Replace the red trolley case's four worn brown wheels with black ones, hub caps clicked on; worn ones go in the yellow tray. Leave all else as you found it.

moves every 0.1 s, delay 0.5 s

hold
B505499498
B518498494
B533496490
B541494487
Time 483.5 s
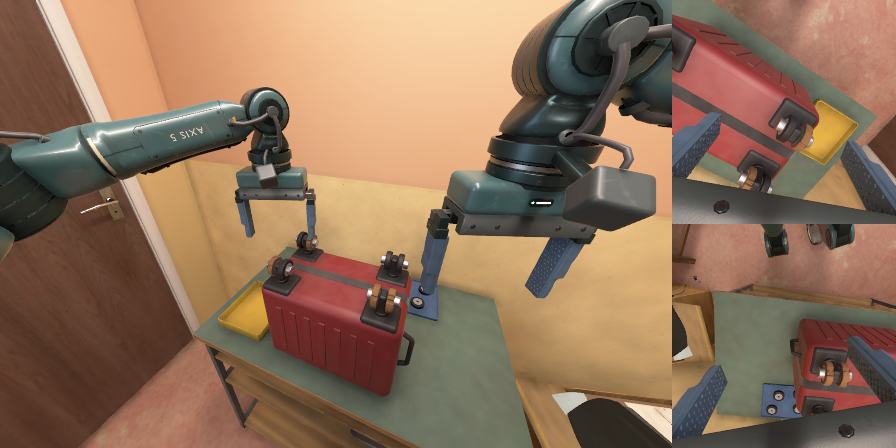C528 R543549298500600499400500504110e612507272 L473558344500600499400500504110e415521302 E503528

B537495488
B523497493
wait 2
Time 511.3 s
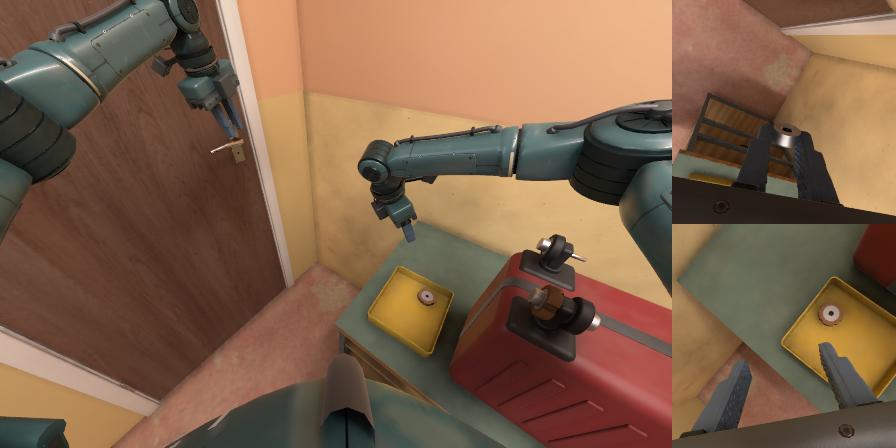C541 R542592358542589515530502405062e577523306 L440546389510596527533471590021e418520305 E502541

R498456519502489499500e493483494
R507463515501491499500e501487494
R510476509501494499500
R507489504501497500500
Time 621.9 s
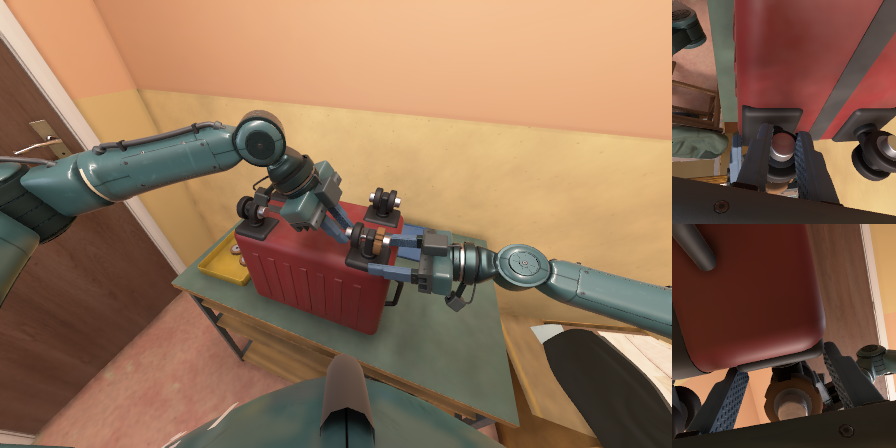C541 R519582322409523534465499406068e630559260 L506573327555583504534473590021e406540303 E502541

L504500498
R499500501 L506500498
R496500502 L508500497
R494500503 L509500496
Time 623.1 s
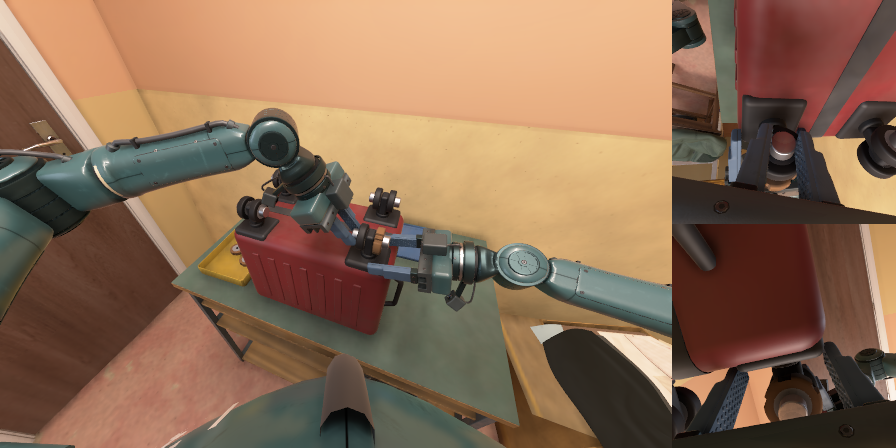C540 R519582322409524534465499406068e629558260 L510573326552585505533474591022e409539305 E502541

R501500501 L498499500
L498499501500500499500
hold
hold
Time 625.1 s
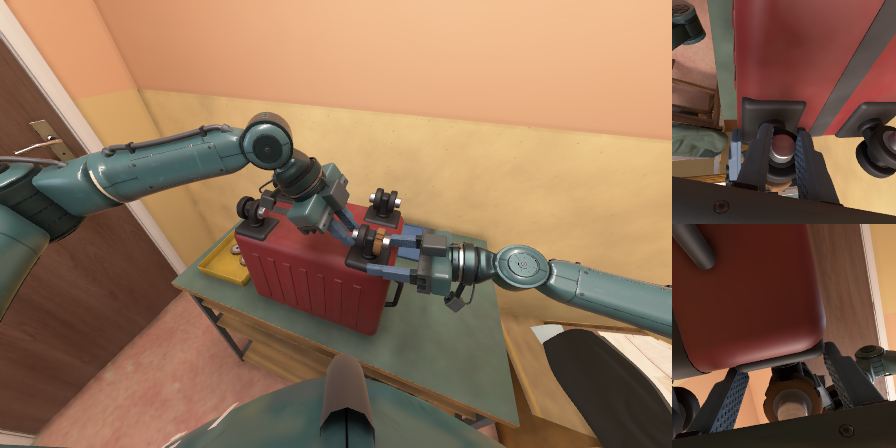C541 R519582322409523534465499406068e629558260 L509574326555583504534473590021e408541304 E502541

L507499497
R500500502
L507499496
hold
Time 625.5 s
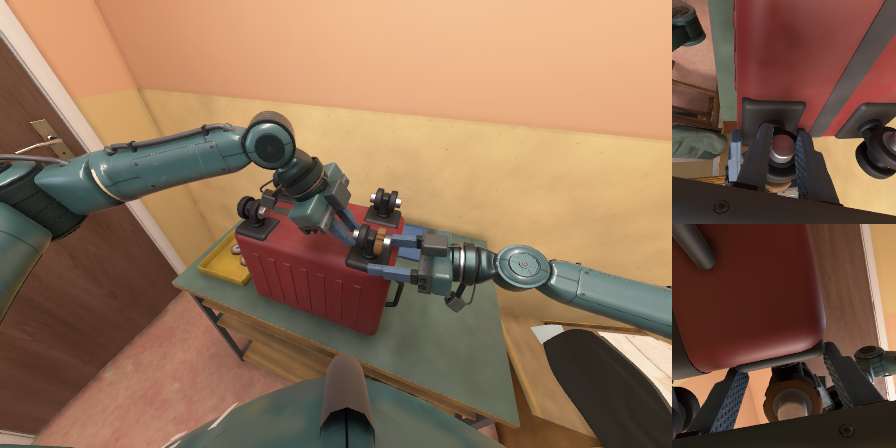C541 R519582322409523534465499406068e630559260 L510574326554584505533473590021e409540304 E502541

hold
L505499497
R501500501 L504499498499502499500
L503498498
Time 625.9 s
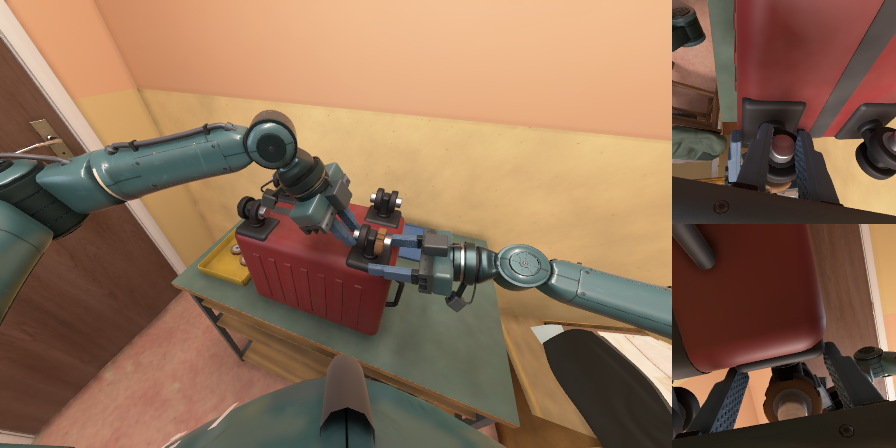C541 R519582322409524534465499406068e630559260 L510574326554584505533473591021e409540305 E502541

hold
hold
L503498498500501499510
L503498498500501499509
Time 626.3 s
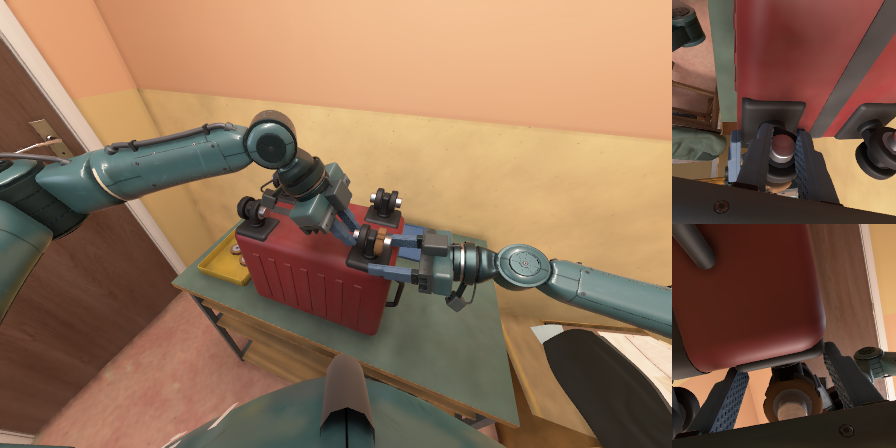C541 R519582322409524534465499406068e630558260 L510574326554584504534474590021e409540305 E502541

hold
hold
L499501500
L494501502
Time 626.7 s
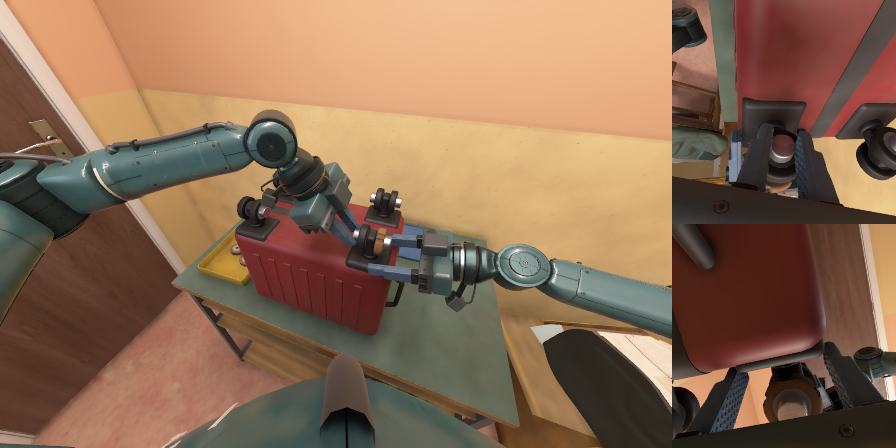C541 R519582322409524534465499406068e630558260 L510573326554584504534474590029e409540305 E502541

L490501504
L490500504
L493500503
hold
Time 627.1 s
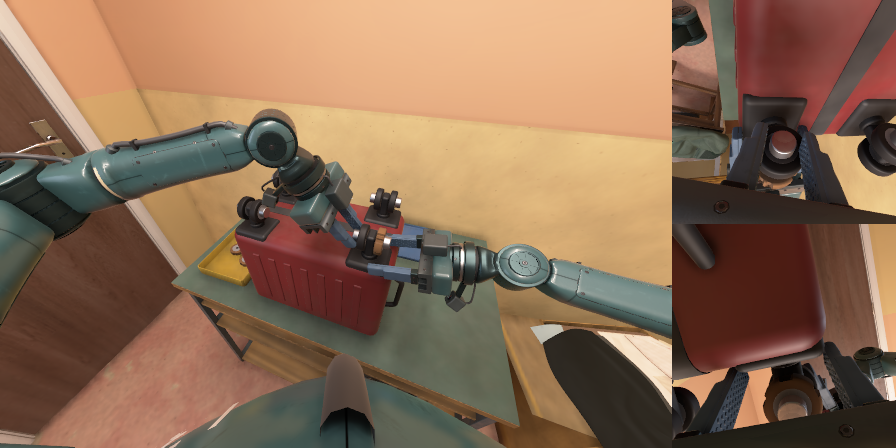C541 R519582322409524534465499406068e630559260 L510573326554584504534474590030e409540305 E502541

hold
hold
L500500500500500500482
hold
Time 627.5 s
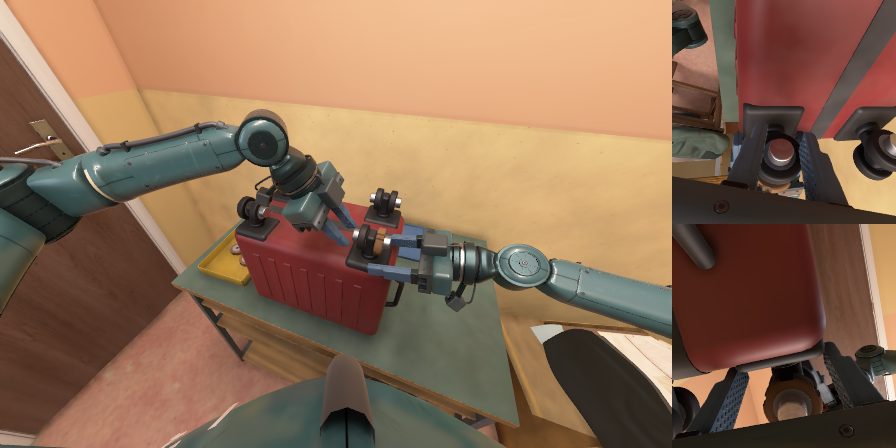C541 R519582322409524534465499406068e630558260 L507573327554584504534474590030e406541303 E502541

hold
hold
hold
hold
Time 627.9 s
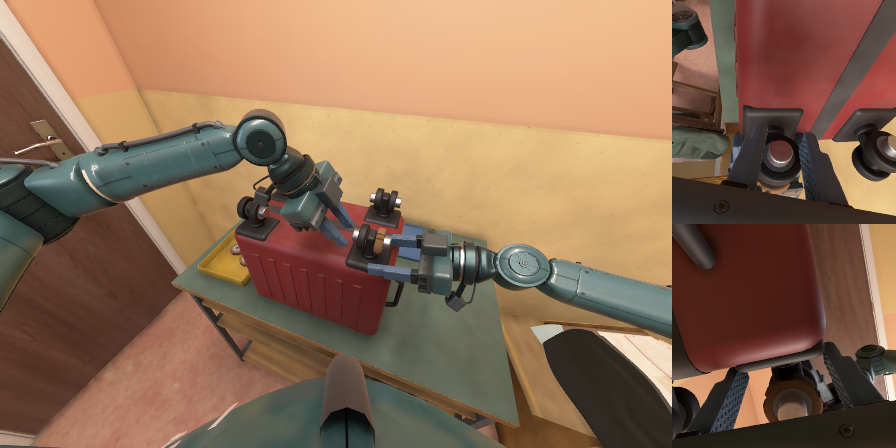C541 R519582322409524534465499406068e630558260 L506573327554584504534474590027e406541303 E502541

R499500502 L503500499
R497500503e499495506 L508500497e505496503
R494500504 L511500496e508494504
R490500505 L514500494
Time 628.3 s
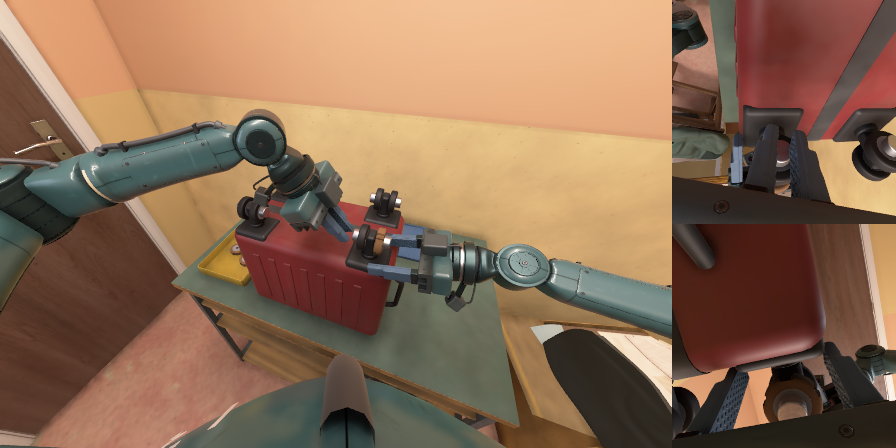C541 R519582322409524534465499406068e630558260 L506573327554584504534474590012e406541303 E502541

R487500506 L516500493
L516500492
R492500504 L512500493
R500500500 L504499496
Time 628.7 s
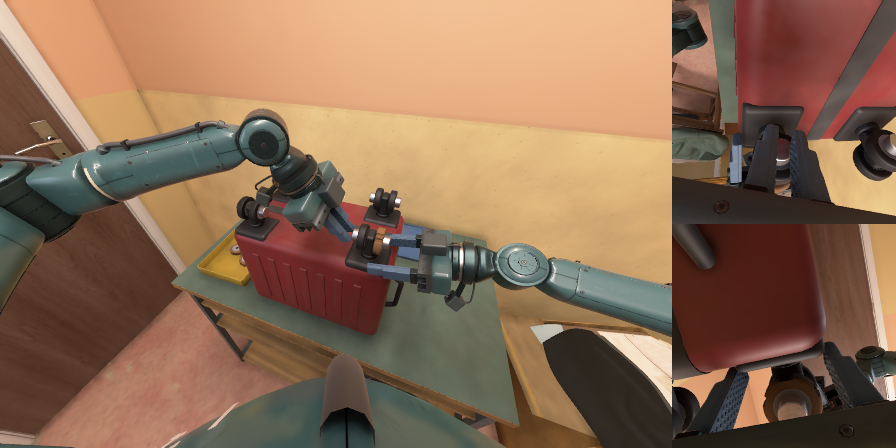C540 R519581322409524534465499406068e629557261 L507573327553585505534474590012e407539304 E502541

R504500499 L499499498
R505500498 L495500501
R506500498 L493501503
hold
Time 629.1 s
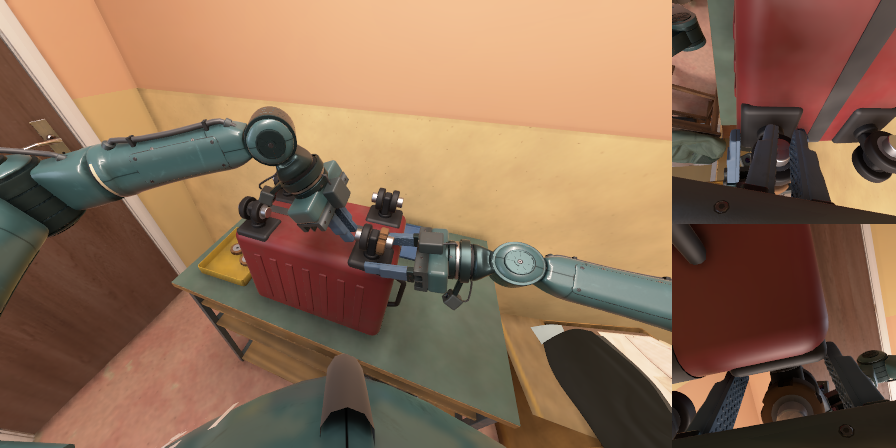C541 R518581323409525534465499406068e629556262 L509573327552585505534474590012e409538304 E502541

hold
hold
hold
hold
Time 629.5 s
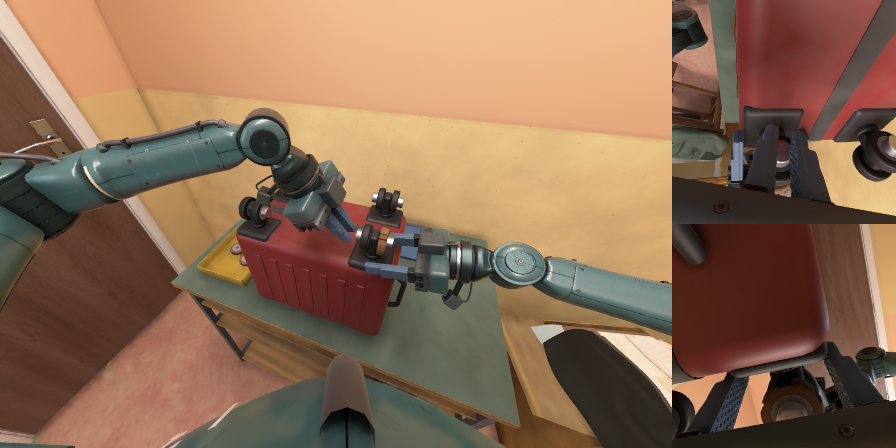C541 R518581322409524534465500406068e629558261 L507573327554584504534474590012e407540303 E502541

L501499499
hold
hold
hold
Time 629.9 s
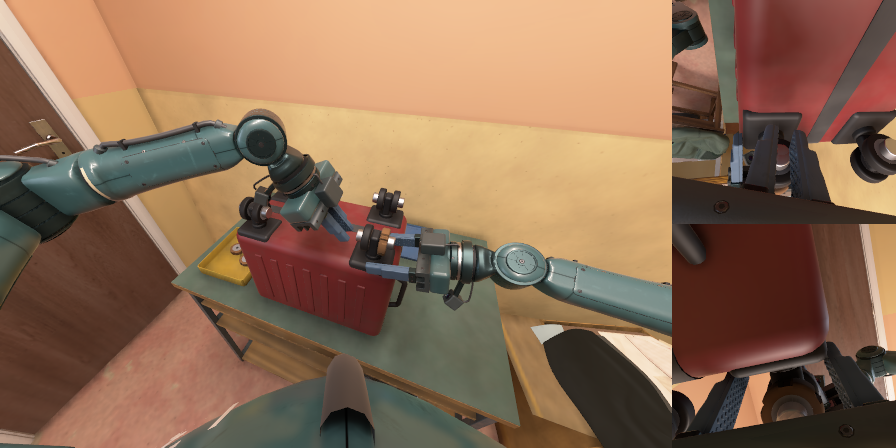C541 R518581322409524534465500406068e629558261 L507573327554584504534474590012e406540303 E502541

L501500500500500500518
hold
hold
hold
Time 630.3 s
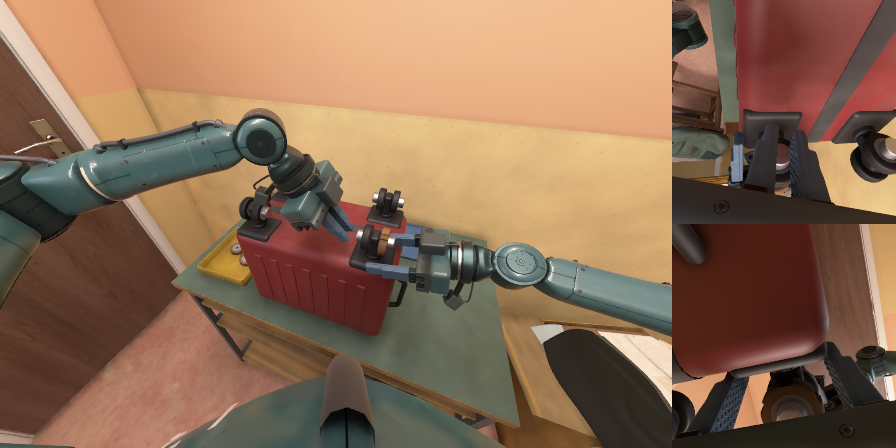C541 R518581322409524534465500406068e629558261 L507573327555584504534474590012e406540303 E502541

hold
hold
L504500498
L511500496500499500500
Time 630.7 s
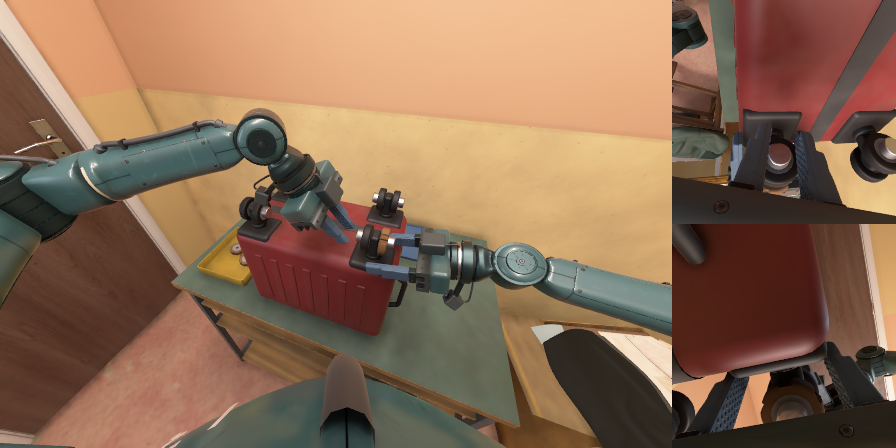C541 R518581322409524534465500406068e629558261 L507573327555584504534474590030e406540303 E502541

L513500495
L511499496
L506499498
hold
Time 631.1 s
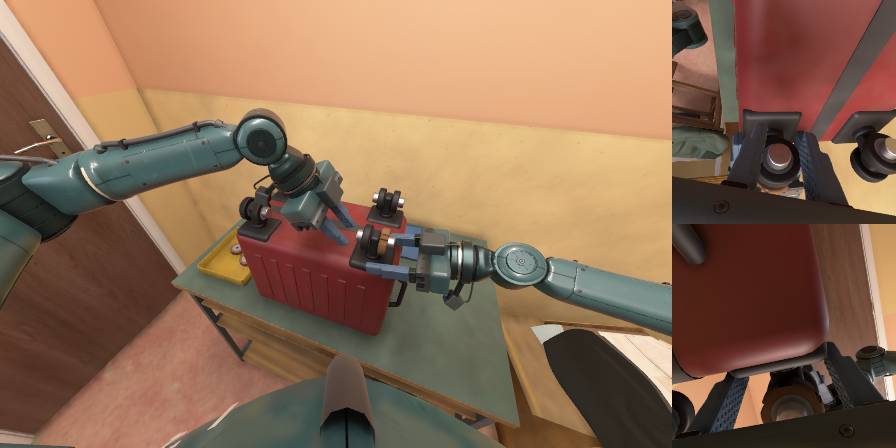C541 R518581322409524534465500406068e629558261 L507573327555584504534474590030e407540303 E502541

hold
hold
L500500500500500500470
hold
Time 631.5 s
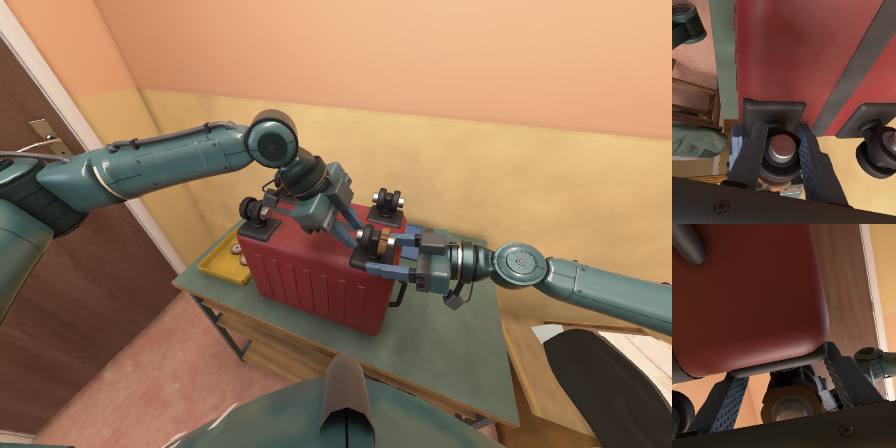C541 R518581322409523534465500406068e629558261 L511573325555584504534474590030e410539305 E502541

hold
hold
hold
hold
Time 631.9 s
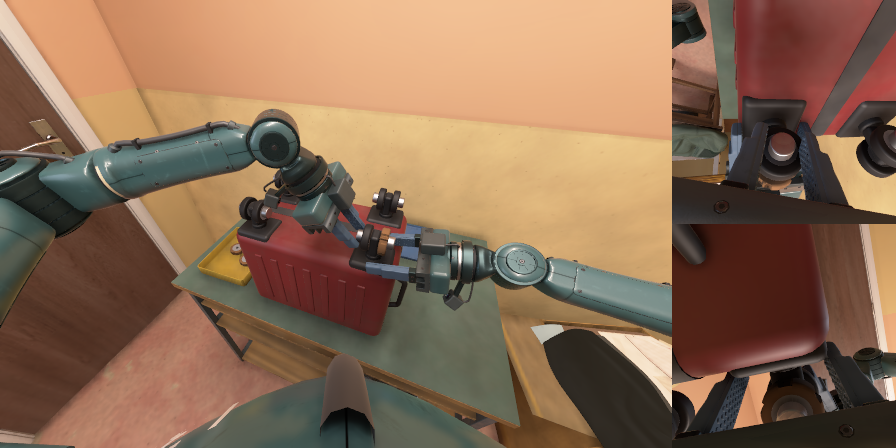C541 R518581322409523534465500406068e629558261 L511573325555584504534474590029e410539305 E502541

hold
L501500500
hold
R505500499 L499500500
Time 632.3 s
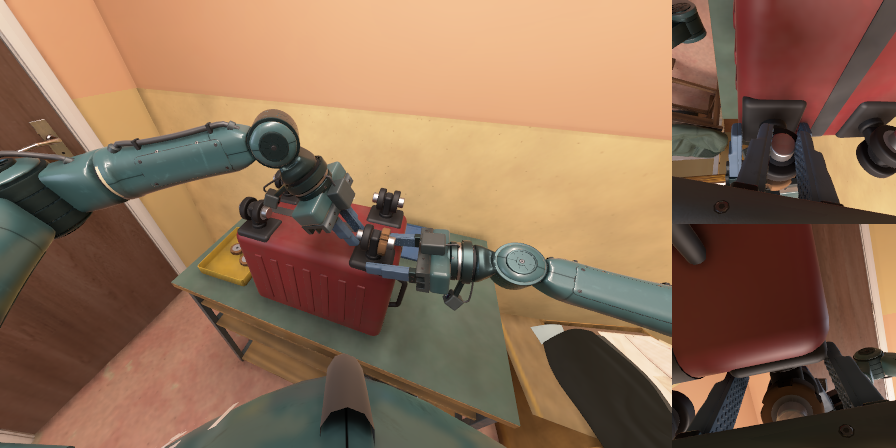C541 R518581322409523534465500406068e629558261 L511573325555584504533474590021e410540305 E502541

L498500501
hold
hold
L494500502
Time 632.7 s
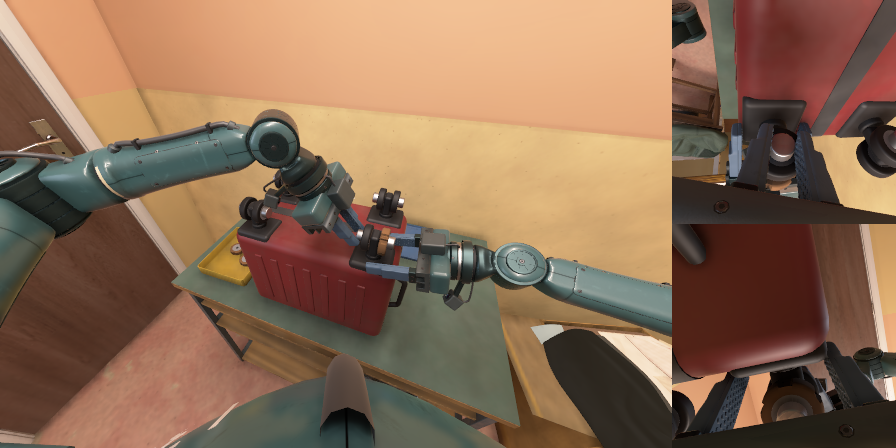C541 R518581322409523534465500406068e629558261 L511573326555584504534474590021e410540305 E502541

L491500504
R504500499 L490500504
hold
R504500499 L499500500
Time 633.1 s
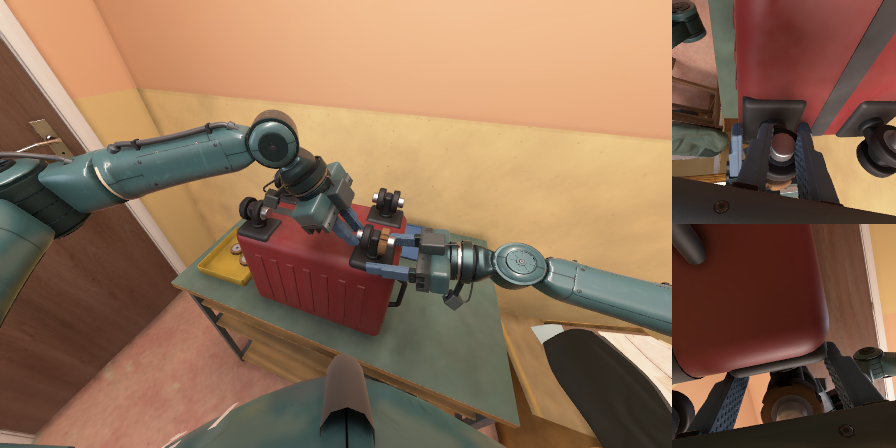C541 R518581322409523534465500406068e629558261 L511573326555583504534474590021e409540305 E502541

hold
R504500499500502500520
hold
hold
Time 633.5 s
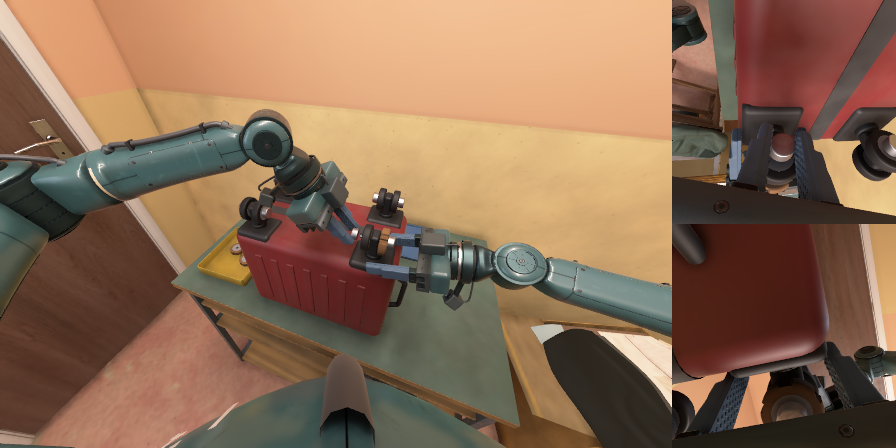C541 R519581322409523534465500406068e630558261 L509573327555584504533474591021e408540304 E502541

hold
hold
hold
hold
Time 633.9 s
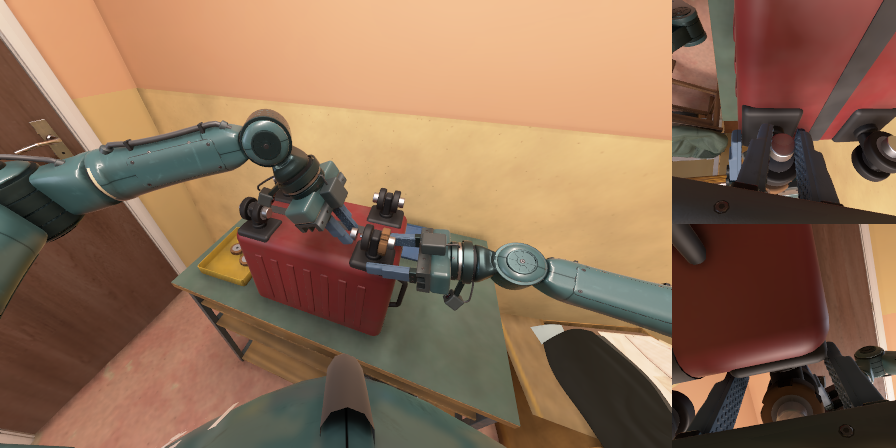C541 R519581322409523534465500406077e630558260 L508573327555584504533474590021e407540304 E502541

hold
R503497499500499500500
R507496497501498500500
R506499498
R502503499
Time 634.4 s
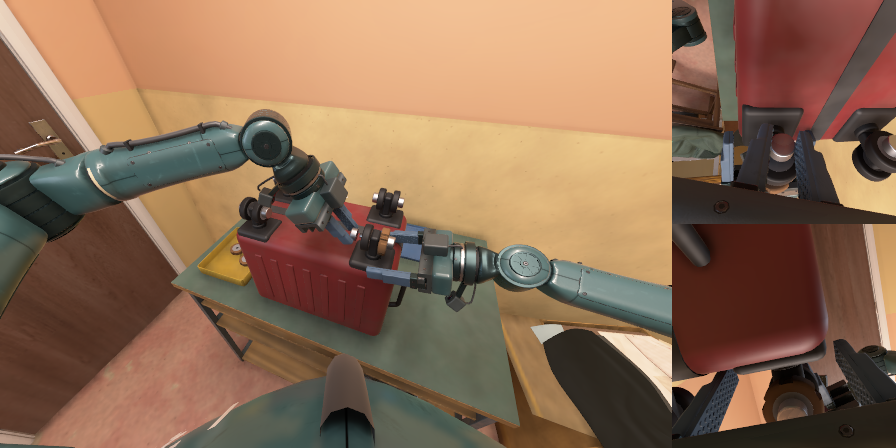C541 R519581322409523535464500407088e630557260 L508573327555584504534474590021e407540304 E502541

R500503501
hold
hold
hold
R500500500500500500460
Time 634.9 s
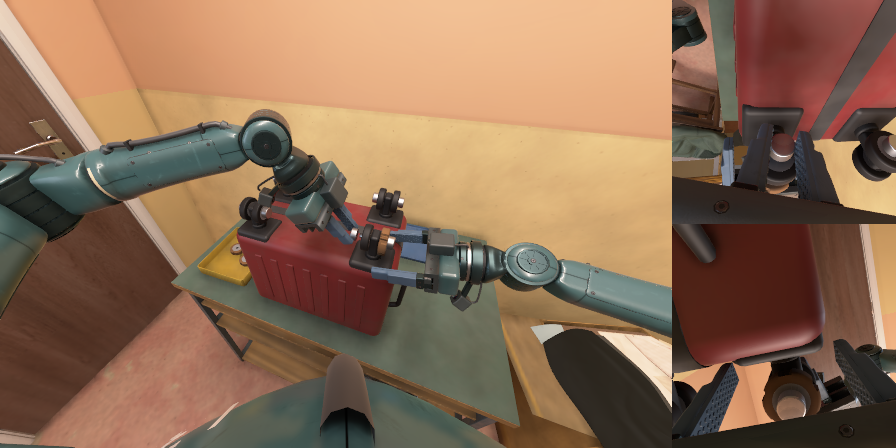C541 R521581321409523534465501406088e630558258 L508573327555584504534474590021e407540304 E502541

R500500500500500500460
R500500500500500500460
R500500500500500500460
R500500500500500500460
R500500501500500500490
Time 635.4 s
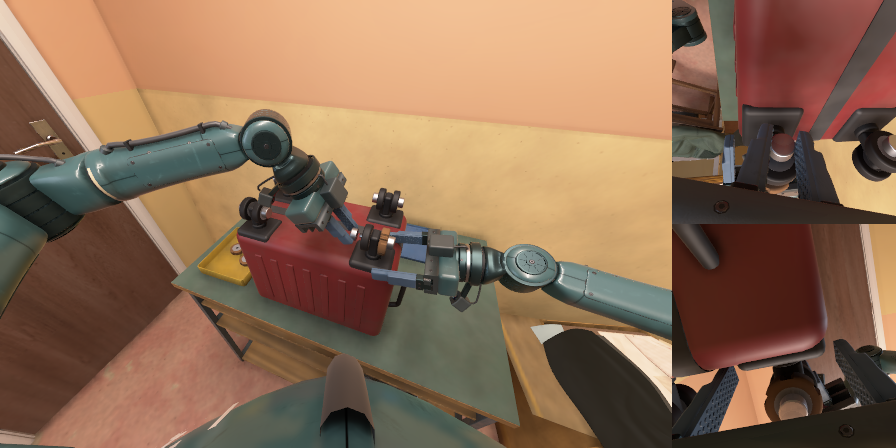C541 R521581322409523534465501406088e630559258 L508573327555584504534474590021e407540304 E502541

R500500501500500500490 L501500500
R500500501500500500490 L503500499
L505500498
L504500498
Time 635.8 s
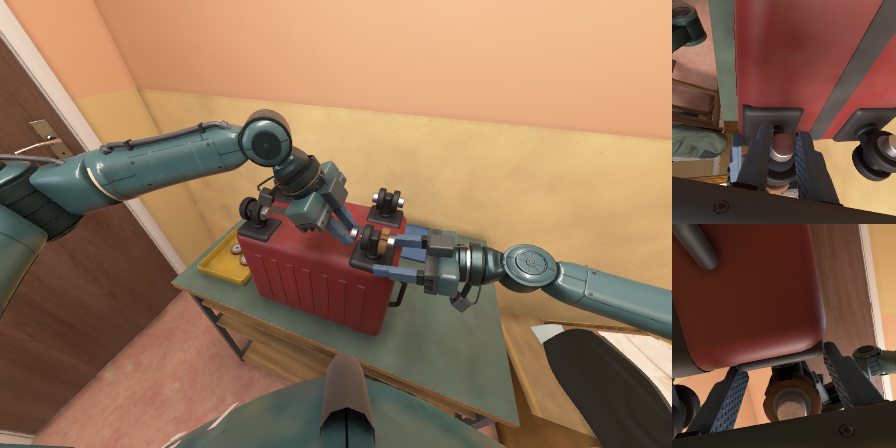C541 R521581321409523534466500406068e630559258 L508573327555584504534474590021e407540304 E502541

L504500499
L504500499
L504500499
L504500498
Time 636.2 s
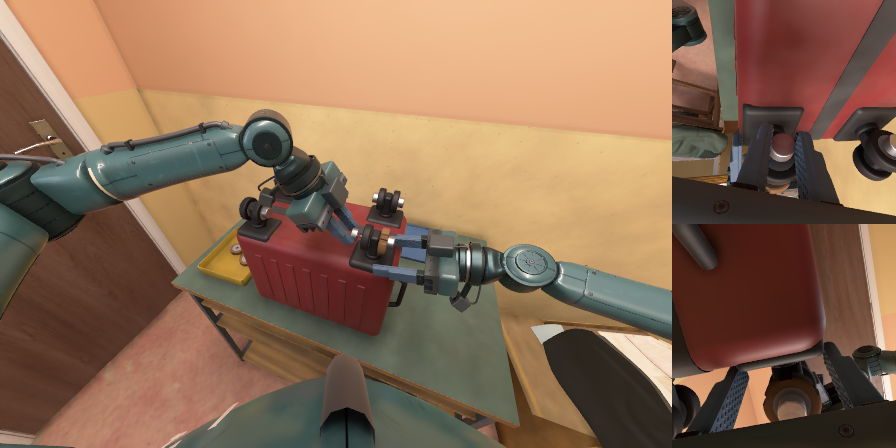C541 R521581321409523534466500406068e630559258 L509573326555584504534474590021e408540304 E502541

L505500498
R499500501 L507500498500500499500
L507500497
hold
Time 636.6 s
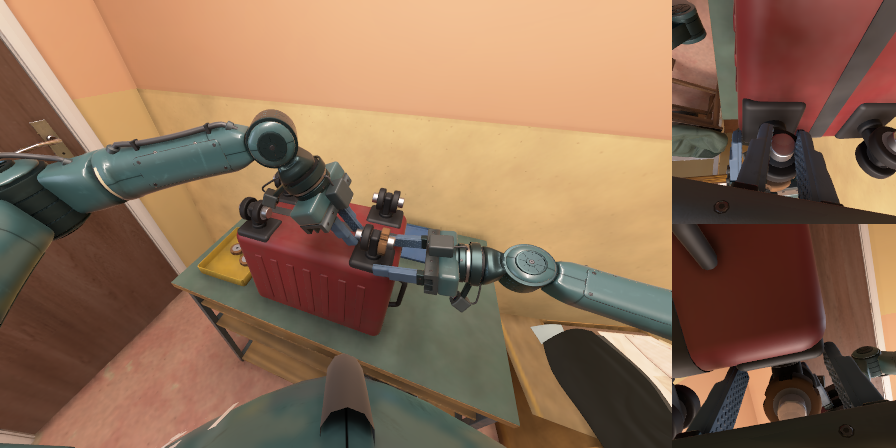C541 R521581321409523534466500406068e630559258 L511573326554584504533474591021e409540305 E502541

hold
R499500501 L505500498
R500500501 L504500498
L504500498500500499500
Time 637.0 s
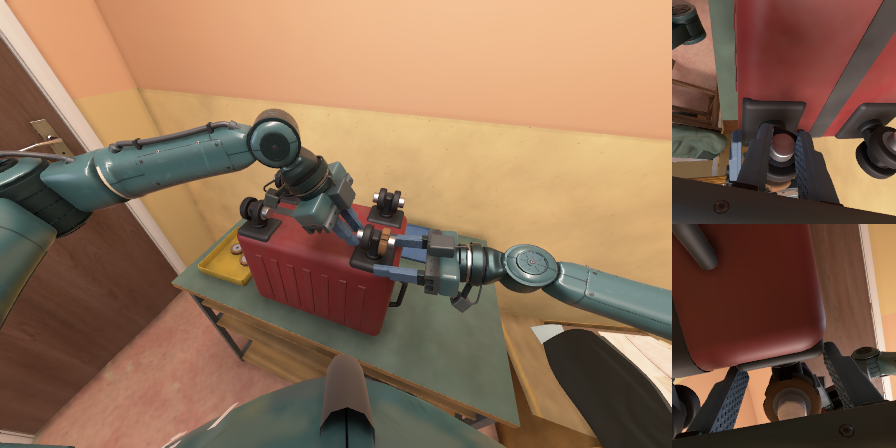C541 R521581321409523534466500406068e631559258 L511573326554584505533474591021e410540305 E502541

L504500498500500499500
hold
hold
L504500498500501499510
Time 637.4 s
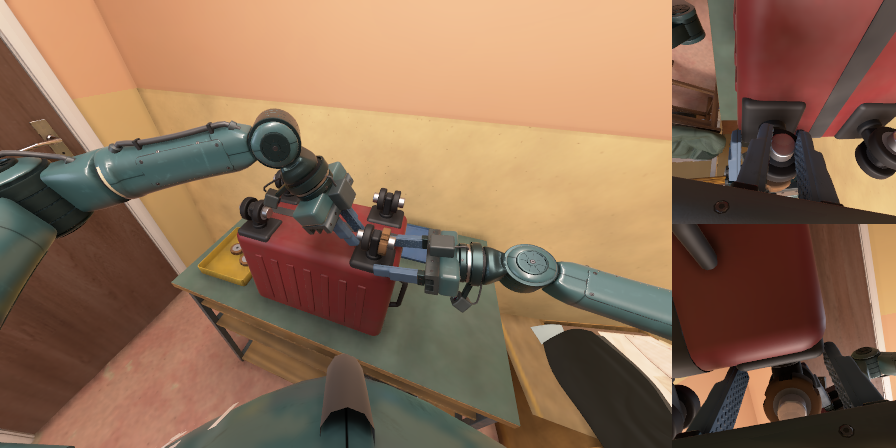C541 R521581321409523533466500406068e631559258 L511573326554584505533474591021e410540305 E502541

L504500498500500499509
hold
hold
L498500501
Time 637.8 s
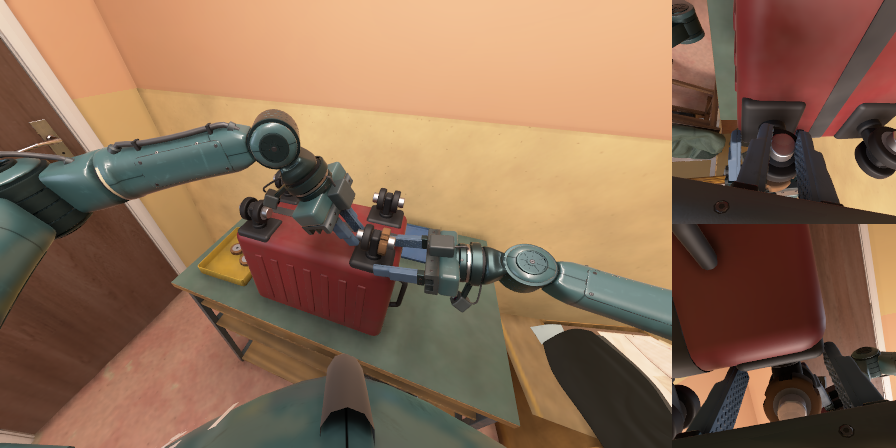C541 R521581321409523533466500406068e631559258 L511573326554584505532473591021e410540305 E502541

L495500502
L492500503
L492500503
L494500503
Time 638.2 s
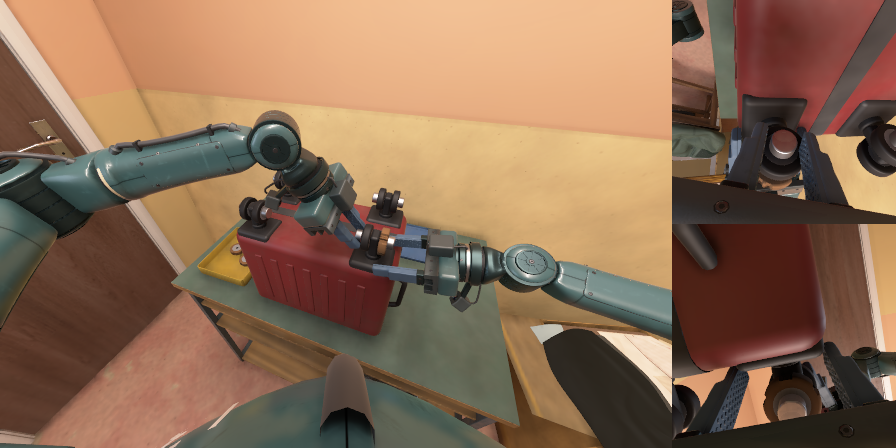C541 R521581321409523533466500406068e630559258 L512573325555584505532473591030e410540305 E502541

hold
L499500501
hold
hold
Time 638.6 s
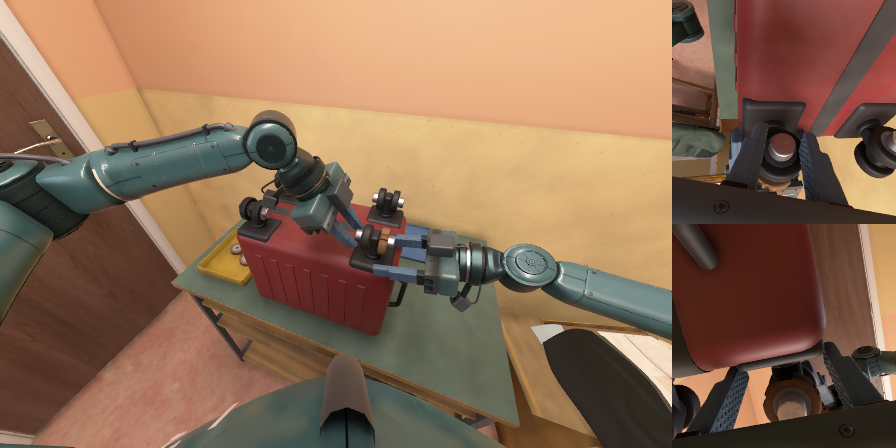C541 R521581321409523533466500406068e630559258 L510573326555583505532473591030e408540304 E502541

hold
hold
hold
L500501501
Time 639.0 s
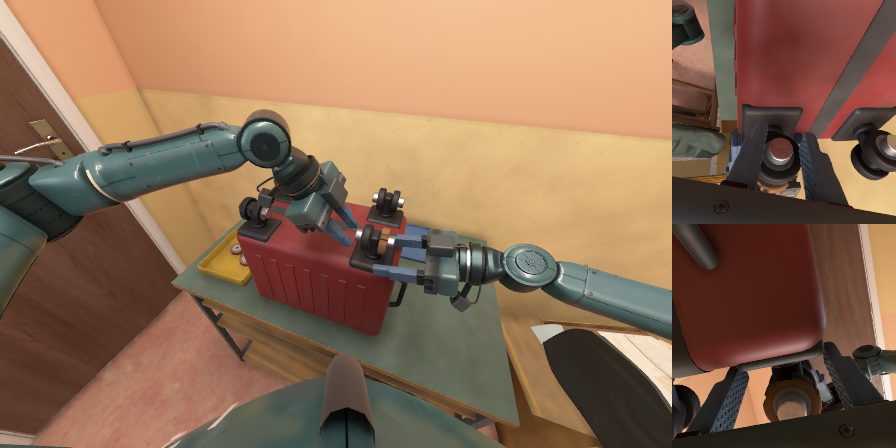C541 R521581321409523533466500406068e630559258 L508573327555583505532473591030e407540304 E502541

hold
hold
L500500500
L500500500500500500482
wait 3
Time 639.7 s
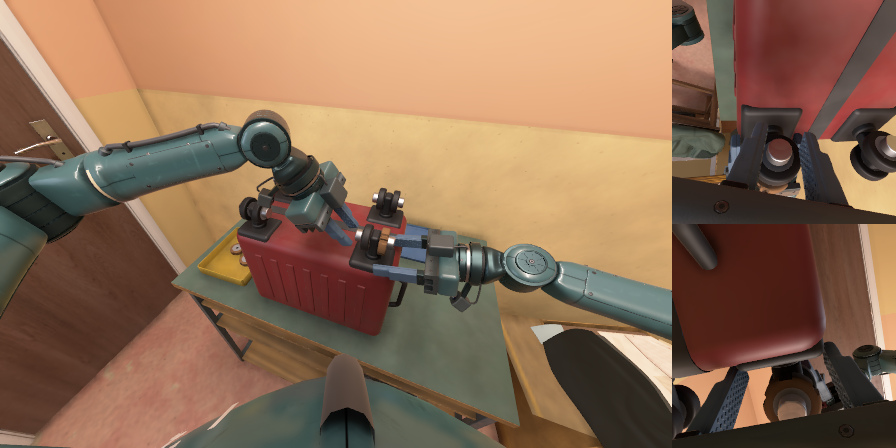C541 R521581321409523533466500406068e630559258 L508573327555583505532473591030e407541304 E502541

L501500500
R497500502e500500501 L505500498e504495502
R494500503e498498507 L510500496
R489500505e496498513 L515499494
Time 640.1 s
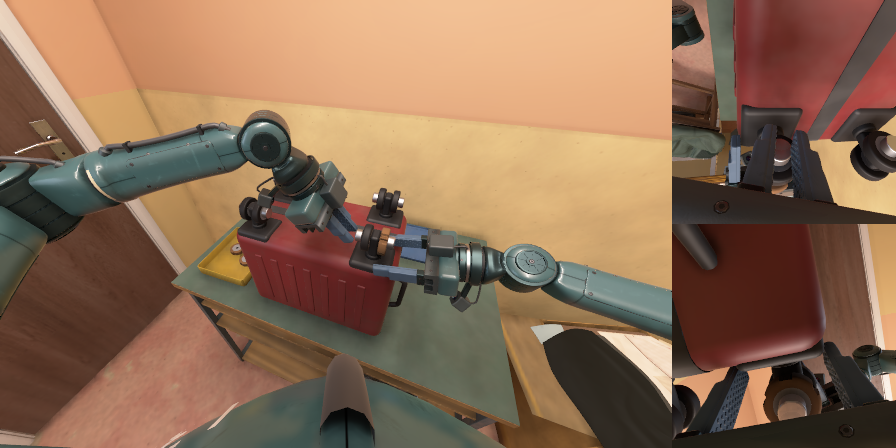C541 R521581321409523533466500406068e630559258 L508573327555583505532473591012e407541304 E502541

R485500506 L519500492
R484500506 L519499491
R486499506 L518499490
R492499503 L512499492
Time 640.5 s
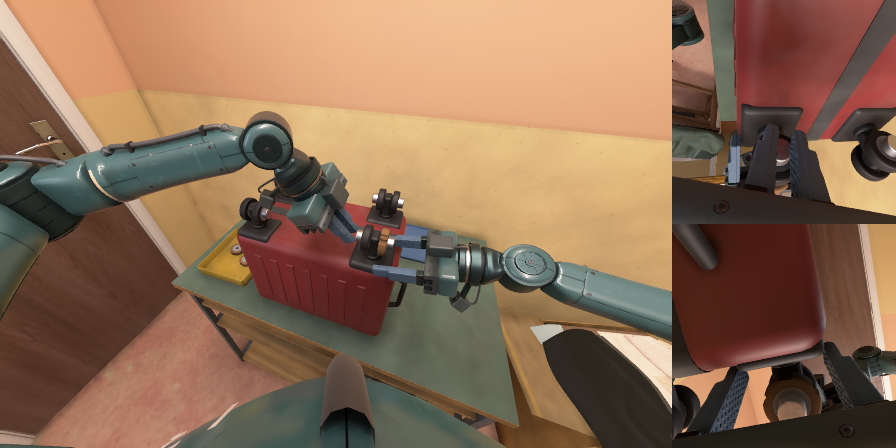C540 R521582322409523533466500406068e630559258 L509574327553584506532473591012e408540304 E502541

R499500501 L505499495
R501500500 L500500498498503496500
R503500499 L496500500
L496500502
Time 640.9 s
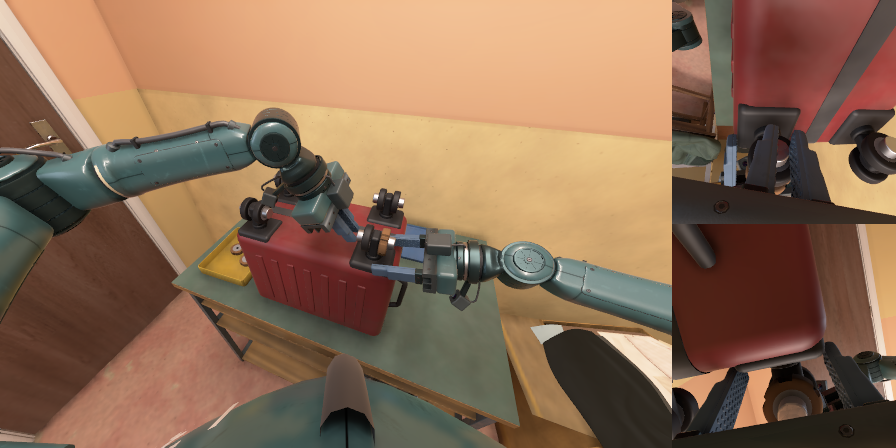C541 R521582322409525533466500406068e630557259 L510574327551586508531473591012e410538305 E502541

hold
L500500500
hold
L500500499500500500518
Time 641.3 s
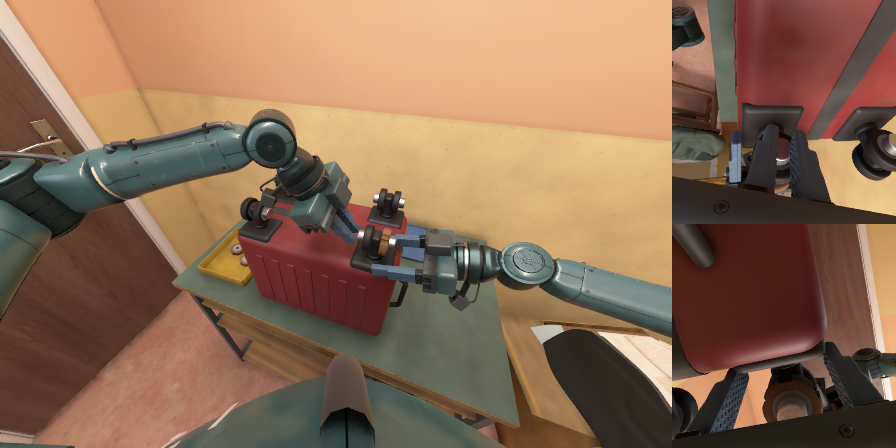C541 R521582322409524533466500406068e630558259 L509573326554584505533473591012e408540304 E502541

L501500499
hold
hold
L502500500
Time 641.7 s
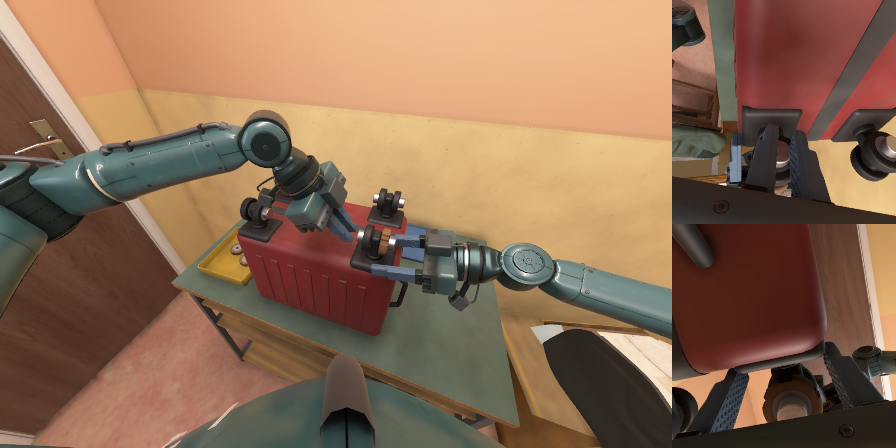C541 R521582322408524533466500406068e630559259 L508573327555584505533473591012e407540304 E502541

L505500499
L508500497
L508500497
L507500498
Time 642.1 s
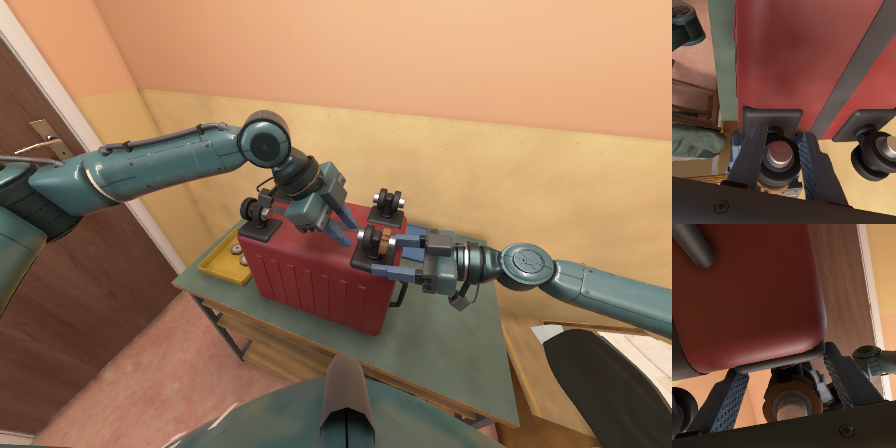C541 R521582322408524533466500406068e630559259 L508573327555583505533473591030e407540304 E502541

L504500499
hold
hold
L501500500500500500470
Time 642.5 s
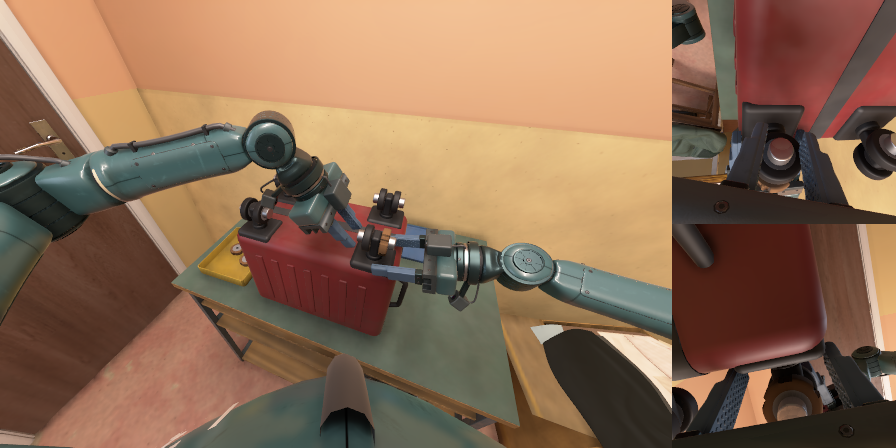C541 R521582322408523533466500406068e630559259 L511574326555584505533473591030e409540305 E502541

hold
hold
hold
hold
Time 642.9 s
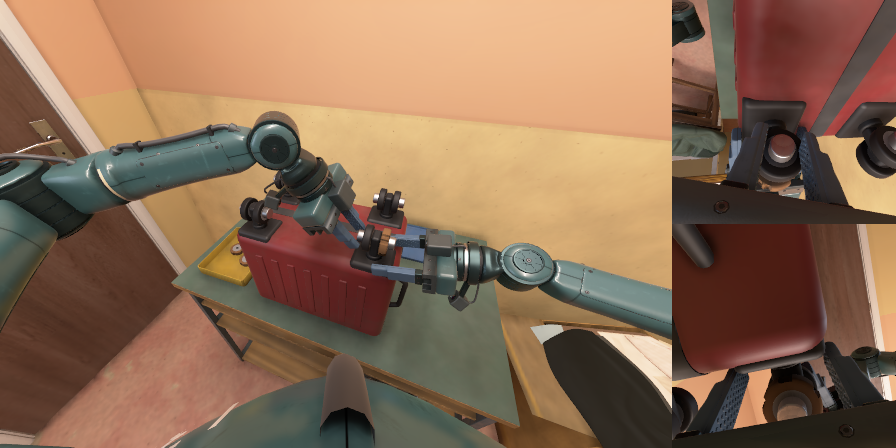C541 R521582322408523533466500406068e630559258 L512574326555584505533473591030e410540305 E502541

hold
hold
hold
L500500500
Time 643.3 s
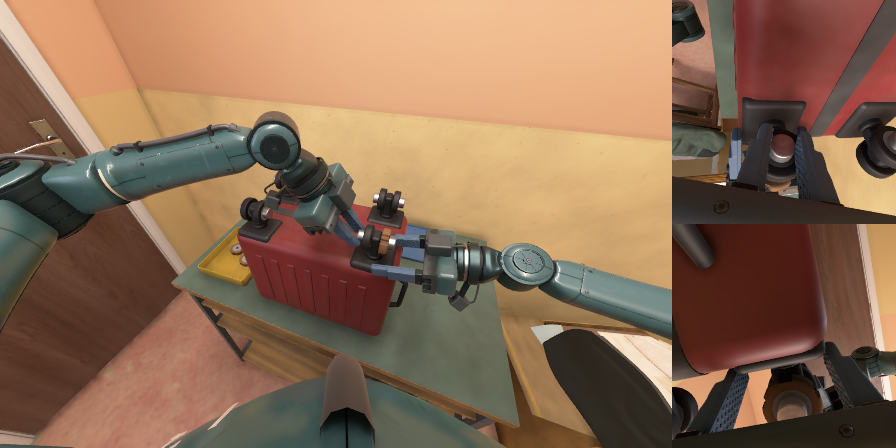C541 R521582322408523533466500406068e630559258 L512574326555584505533473591022e410540305 E502541

R504500499 L499500500
L498500500
hold
hold
